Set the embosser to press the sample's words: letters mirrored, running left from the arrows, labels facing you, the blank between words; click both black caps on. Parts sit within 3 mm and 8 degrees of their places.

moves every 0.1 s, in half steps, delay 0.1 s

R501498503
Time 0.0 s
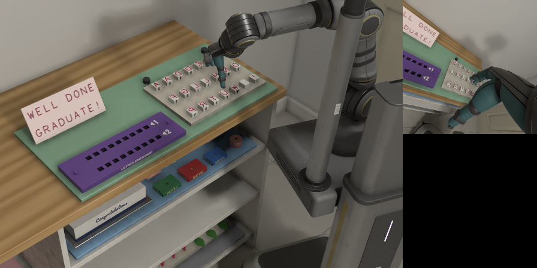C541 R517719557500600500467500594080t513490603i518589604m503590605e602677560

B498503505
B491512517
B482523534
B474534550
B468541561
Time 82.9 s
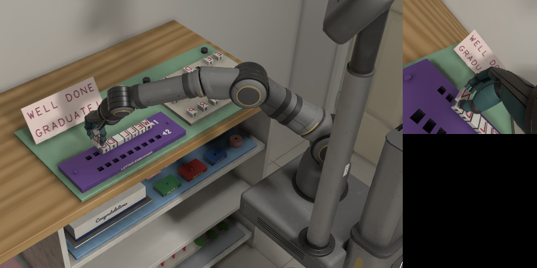C541 R437770545500600500431500573024t512521604i518557605m503557605e534706525

hold
hold
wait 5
R503498503
hold
hold
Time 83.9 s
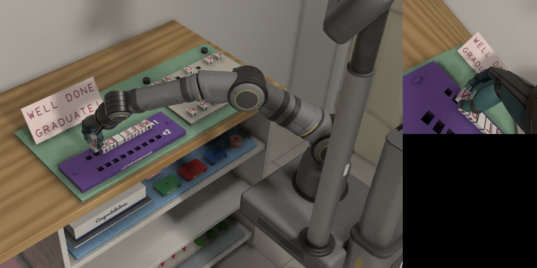C541 R437770544500600500431500573024t512521604i518557605m503558605e534706524

hold
hold
R500502500
R500506500
R498510499
R498512499
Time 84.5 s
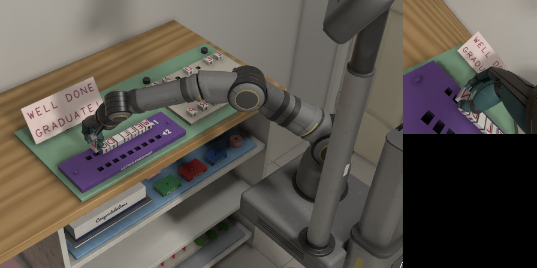C541 R436771544500600500431500573024t512521604i518557605m503558605e533707524

R500512500
R500514500
R501514503
R501514503
R501514503
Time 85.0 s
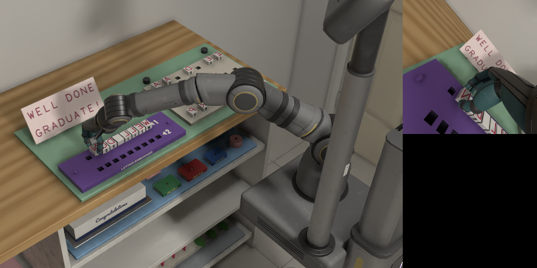C541 R436774544500600500431500572024t512521604i518557605m503558605e533708524

R502512501
R502508501
hold
hold
Rt501506499i499496499
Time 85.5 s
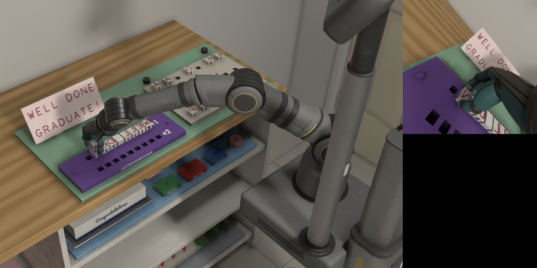C541 R436776544500600500431500573024t512521604i518557605m503558605e532708524

R501498503t500502500i500499500m500499500
Rt500499500i500501500m500501500
R501496503t500499500i500502500m500502500
R502484501t500498500i500502500m500502500
R501470503t500498500i500503500m500503500
R504460510t500494500i500506500m500506500
R507458525t500493500i500507500m500507500
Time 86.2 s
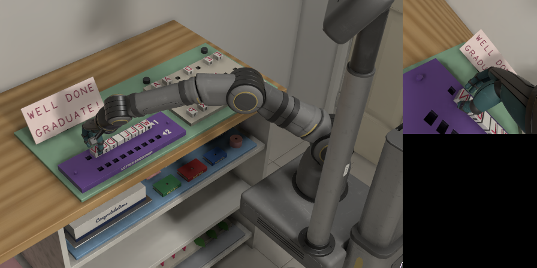C541 R436772544500600500431500573031t512517604i518561605m503561605e533707524

R514468549t501494500i500506500
R524482573
R532494596
R537496609
R540498616
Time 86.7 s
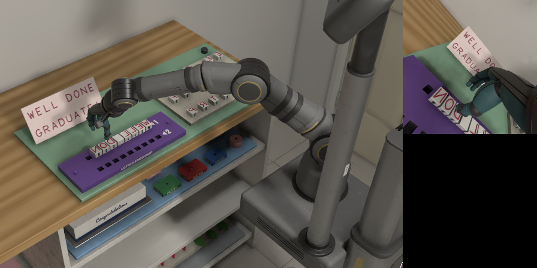C541 R441768558500600500431500572042t513512604i518567605m503567606e537703530

R545498621500502500500
R551498623
R555498623
R559498624
R563498626
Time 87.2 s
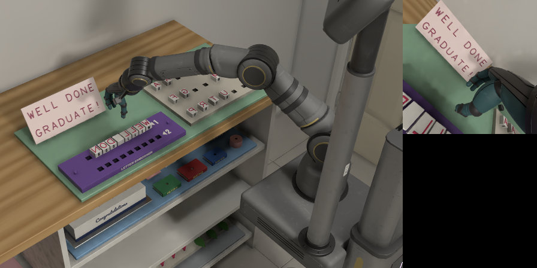C541 R451768583500600500432500573043t513512604i518567605m503567606e542700540

R567498625
R570498624
R575500622
R577500621
R583500619
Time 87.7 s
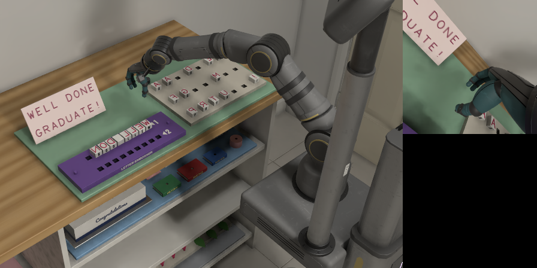C541 R465768607500600500432500573043t513512604i518567605m503567606e549699551

R584498615e549506559
R588498612
R591498609
R593498606
R594498602
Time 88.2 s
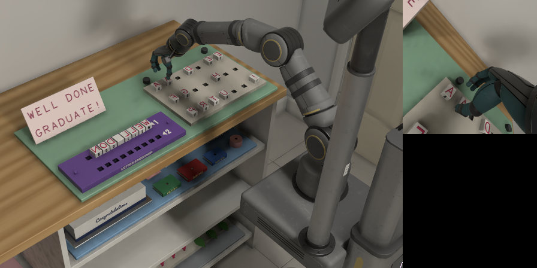C541 R482768630500600500432500573043t513512604i518567605m503567606e559701563

R594500597
R593500593
R593504589
R595508585
R592516580
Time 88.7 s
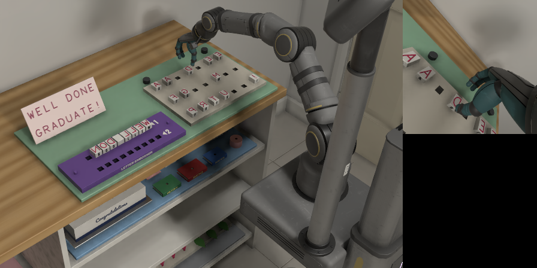C541 R501769648500600500432500573043t513512604i518567605m503567606e569705571

R588522574
R572522560
R553520544
R530512526
hold
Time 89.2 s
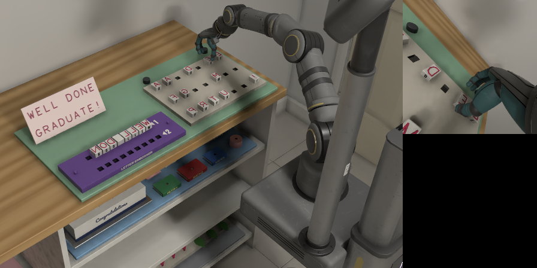C541 R515773660500600500432500573043t513512604i518567605m503567606e575711577

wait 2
R502498501
hold
R500506500t500506500i500495500m500495500
R501518498
R499528497i500495500m500494500
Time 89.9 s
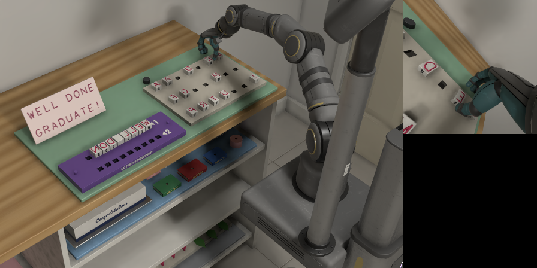C541 R515774660500600500432500573036t513515605i518564605m503564606e575711577

R500530500t500505500i500495500m500494500
R500524500t500504500i500495500m500494500
Rt500504500i500495500m500494500
Rt500504500i500495500m500494500
Rt500499500i500494500m500499500
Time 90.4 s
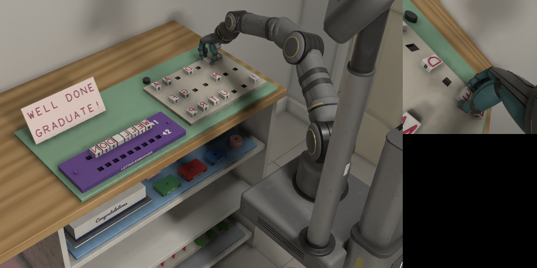C541 R515778660500600500432500573025t513519605i518558606m503557606e575712578

Rt500504499i500498499m500498499
Rt500508498i500496498m501497498
hold
Rt501509498i500495499m500496499
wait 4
R501502498
hold
hold
hold
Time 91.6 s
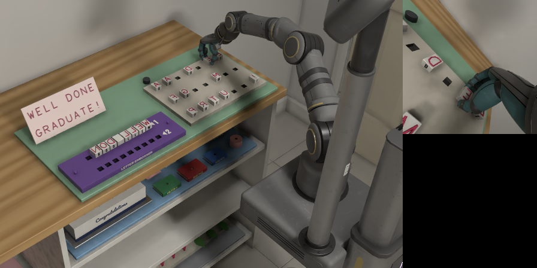C541 R515778660500600500432500573024t513520604i518557605m503557606e575712578

R500486500
R499472497
R490456492
R479448483
R459450468
R439456453
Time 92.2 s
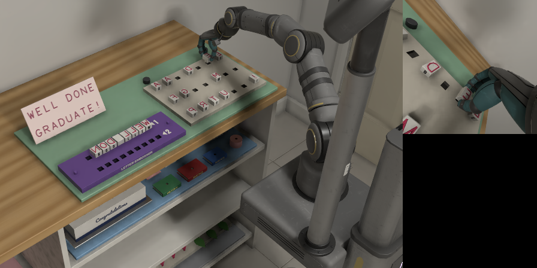C541 R513772658500600500432500573024t513520604i518557605m503556606e574709576

R422468437
R410482426
R405492417
R402498412
R402498407
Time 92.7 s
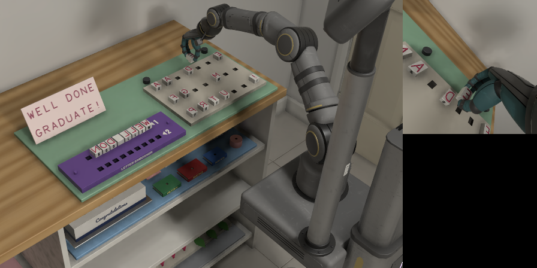C541 R497767645500600500432500573024t513520604i518557605m503556606e565703568

R402500403
R401500398
R403498395e453490457
R405498391
R409498386
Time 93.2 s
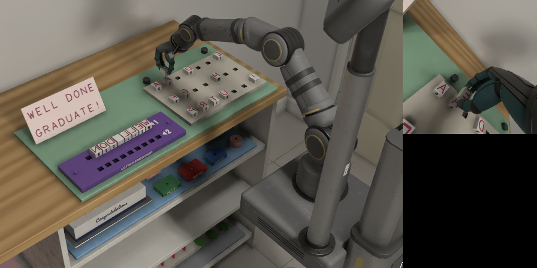C541 R477767625500600500432500573024t513520604i518557605m503556606e555700559

R412500383
R415500380
R419500377
R422498374
R427498374
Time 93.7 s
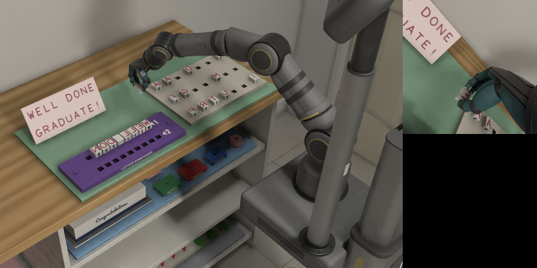C541 R459767601500600500432500573024t513520604i518557605m503556606e546700548

R431498374t500507499
R436500374
R440500373
R445498373
R448498374
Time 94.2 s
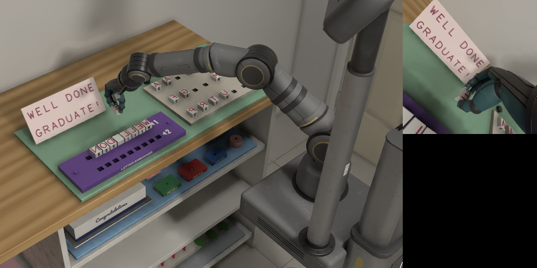C541 R445767576500600500432500573024t513520605i518557605m503556606e538703537

R454500377
R455500379
R460506384
R465512390
R472516410
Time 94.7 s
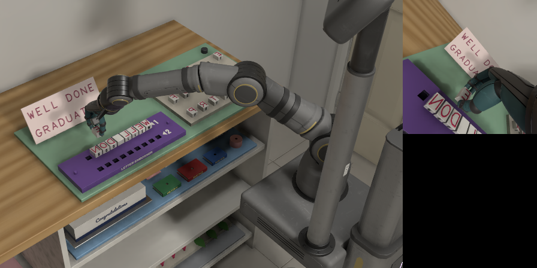C541 R435768551500600500432500573024t513520605i518557605m503556606e532709526

R482514434
R489510463
hold
hold
hold
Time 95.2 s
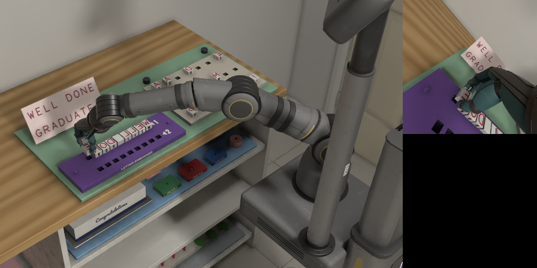C541 R432770540500600500432500573024t513520605i518557605m503556606e530712522

hold
R502498501
R502500501
R501504503
R501508503
R500512504
R500512504
R501514503
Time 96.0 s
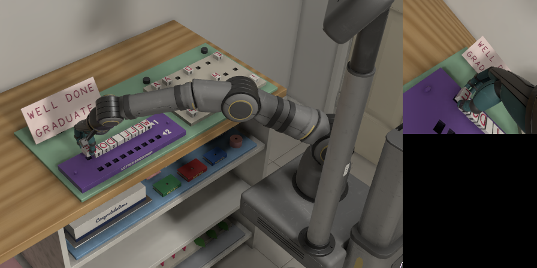C541 R432772540500600500432500573024t513520605i518557605m503556606e530713522

R501514503
R502514501
R502514501
R502514501
R501514503
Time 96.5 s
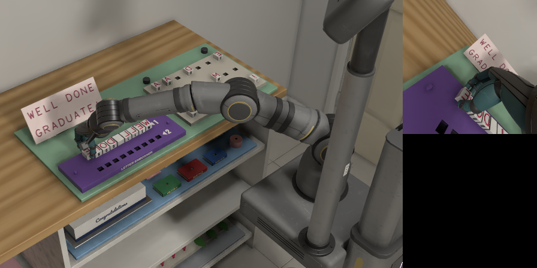C541 R432775540500600500432500573024t513520605i518557605m503556606e529714522

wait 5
Rt500505499i499498499m501498499
Rt500501500i500499500m500499500
R502498501t500499500i500501500m500501500
R502496501t500498500i500502500m500502500
R502484501t500498500i500503500m500503500
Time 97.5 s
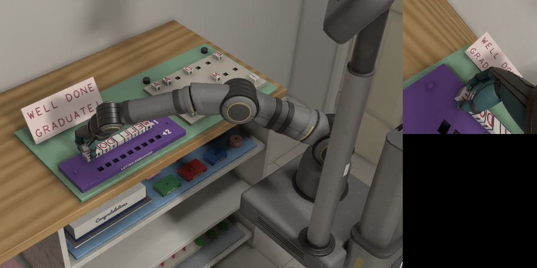C541 R432776540500600500432500573027t513518605i518558605m503557606e529714522

R501470503t500497500i500503500m500503500
R506456511t500493500i500508500m500509500
R515454526t500494500m500509500
R531466550i500506500
R546480571
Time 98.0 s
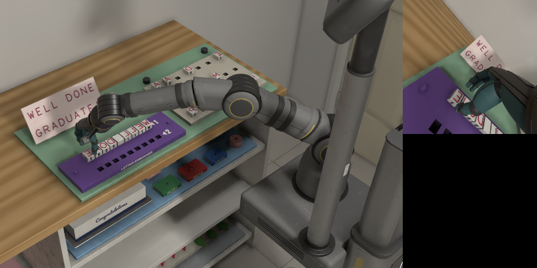C541 R434769543500600500432500573042t513512605i518566605m503567606e531709524

R559492594
R567496604m500500499
R574498613e549448549
R580498616
R583498617
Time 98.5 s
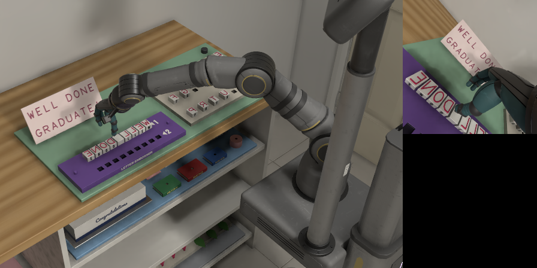C541 R447768564500600500432500573043t513511605i518567605m503567605e541698532

R587498614
R592498616
R597498616
R599498615
R603500612
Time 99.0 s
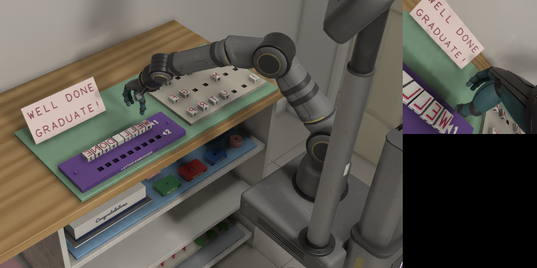C541 R465768587500600500432500573043t513511605i518567605m503567605e552691540

R607504607
R610510604
R610516600
R607520592
R590520574
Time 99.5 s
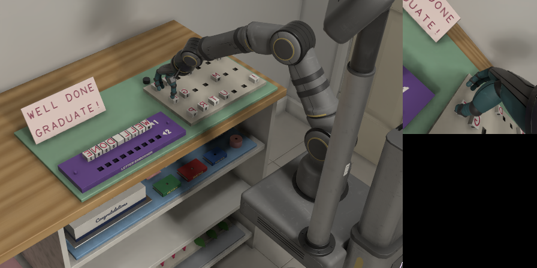C541 R487771607500600500432500573043t513511605i518567605m503567605e563688548

R569518553
R542512530
hold
hold
hold
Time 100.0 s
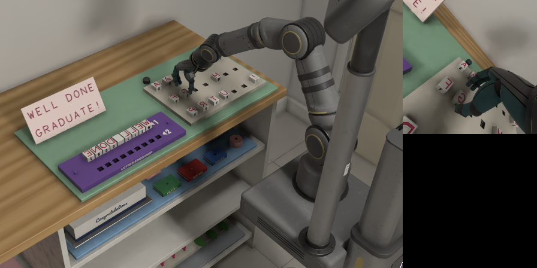C541 R496773614500600500432500573043t513511605i518567605m503567605e567688552

hold
R504512502t500505500i500495500m500495500
R504524502
R504530502t500505500i500495500
R502528501t500505500i500495500m500496500
R502518501t500504500i500495500m500496500
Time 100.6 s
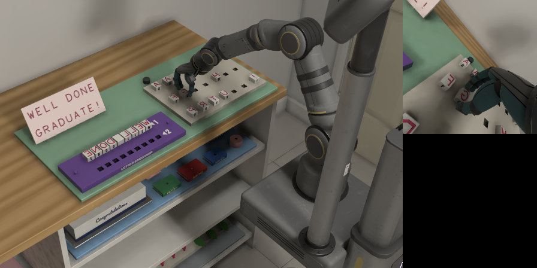C541 R496777614500600500432500573033t513516605i518561605m503562605e566689553

R501510503t500505500i500495500m500496500
Rt500505500i500495500m500496500
Rt499505500i500495500m500496501
Rt499500500i499500500m500496501
Rt500503499i500498499m501500500
Rt501507498i500496499m500500499
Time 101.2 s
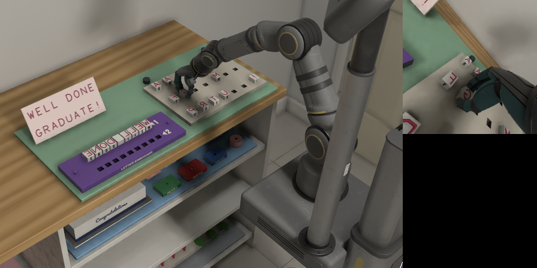C541 R496778614500600500432500573025t513519605i518557606m503557606e565689553

Rt501511498i500494499m500499499
R500500500t501510498m500498499
Rt500508498
R500492500
R500478500
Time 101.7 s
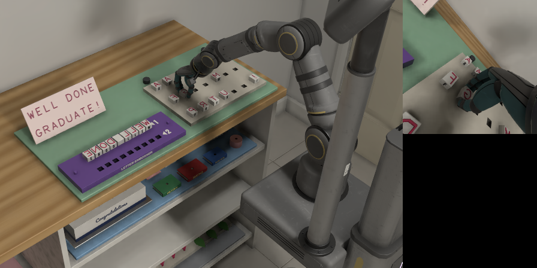C541 R496778614500600500432500573024t513521604i518557606m504558605e565689553

R498464495
R495454487
R485450468
R474452444
R463462422
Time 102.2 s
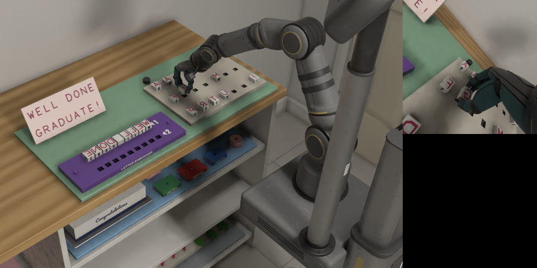C541 R495771611500600500432500573024t512521604i518557606m504558605e567686548

R457476404
R458490394t502508499
R457496389
R459498385
R462500382
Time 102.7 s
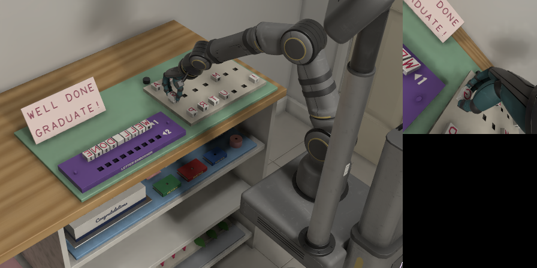C541 R486767591500600500432500573024t513520605i518557606m504558605e565683537

R467504382
R469510383
R477514395e494498474
R483516417
R491512444
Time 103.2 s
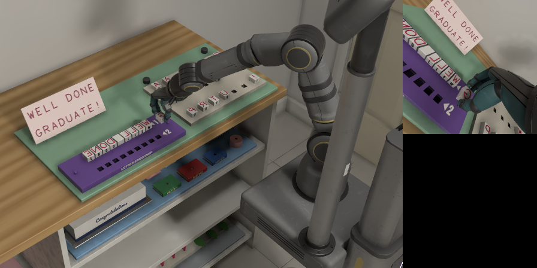C541 R480769568500600500432500573024t513521605i518557606m504558605e564682530

R494508472
R498504488
hold
hold
hold
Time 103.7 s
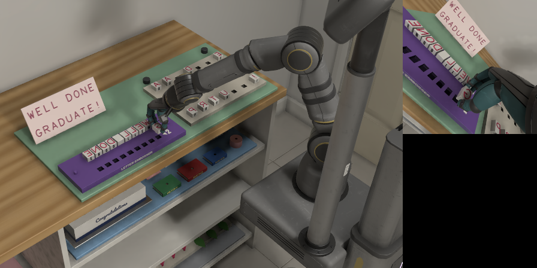C541 R479770563500600500432500573024t513521605i518557606m504558605e563682529

R501502503
R501506503
R500510504
R498514504
R498514504
R499514502
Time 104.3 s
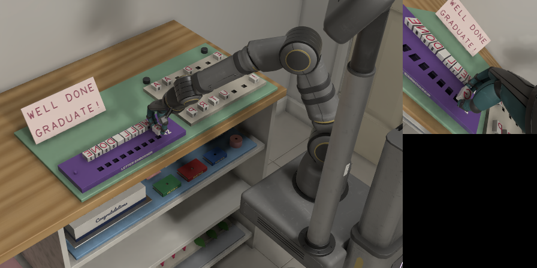C541 R478772563500600500432500573024t513521605i518557606m504558605e562682529

R501514503
R502514501
R502514501
R502514501
R501516503
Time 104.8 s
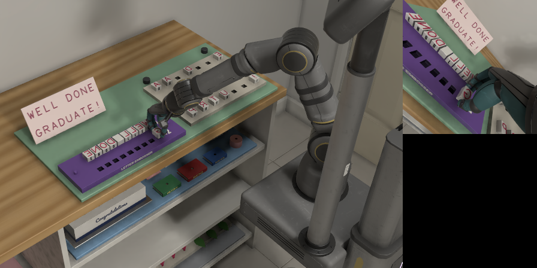C541 R478775563500600500432500573024t513521605i518557606m504558605e560683529

R501514503
R499510502
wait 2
Rt500508498i500494498m500497499
hold
R502502501
hold
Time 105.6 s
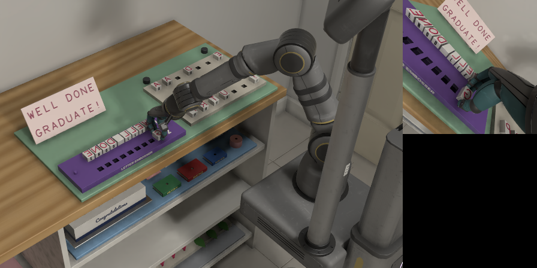C541 R478777563500600500432500573024t513520605i518556605m504557605e559683529

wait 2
R501500503t500504499i500497499m500499499
R501498503t500501500i500499500m500499500
Rt500499500i500501500m500501500
R499496502t500498500i500502500m500502500
R499484502t500498500i500502500m500503500
R501470503t500497500i500503500m500503500
R508456512t500493500i500508500m500508500
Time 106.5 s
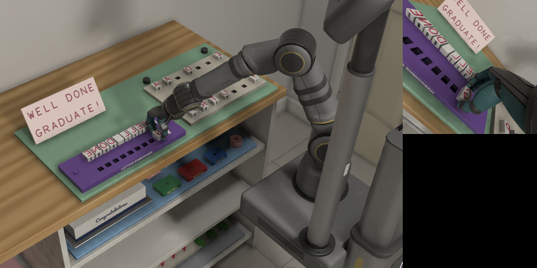C541 R478776563500600500432500573029t513518605i518559605m503560605e560683529

R517452522
R533462546
R548474566
R564486585
R575496596
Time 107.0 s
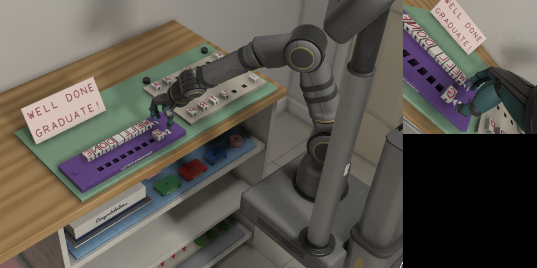C541 R484769571500600500432500573042t513512605i518567605m503567605e567680530

R584504600
R589510600
R592516597
R591520590
R578520574
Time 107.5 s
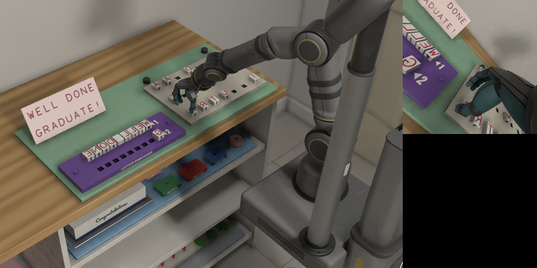C541 R501770590500600500432500573043t513511605i518567605m503567605e573679535

R560518553
R537512531
hold
hold
R501500503
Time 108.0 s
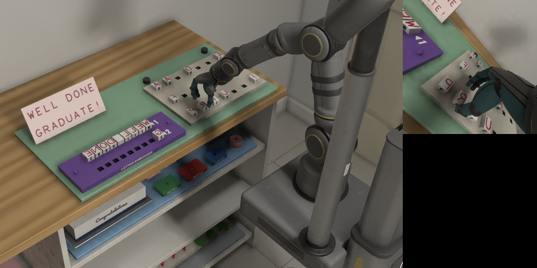C541 R510773598500600500432500573043t513511605i518567605m503567605e576679538

R501500503
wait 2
R501512503t500506500i499495500m500495500
R501524503
R501530503i500495500
R499528502t500505500i500495500m500496500
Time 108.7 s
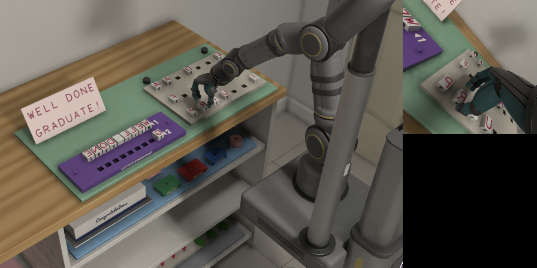C541 R511775599500600500432500573034t513516605i517563605m503563605e575680539

R500518500t500504500i500495500m500496500
R500510500t500504500i500495500m500496500
Rt500502500i500495500m500496500
Rt500499500i500497500m500496500
Ri500501500m500496501
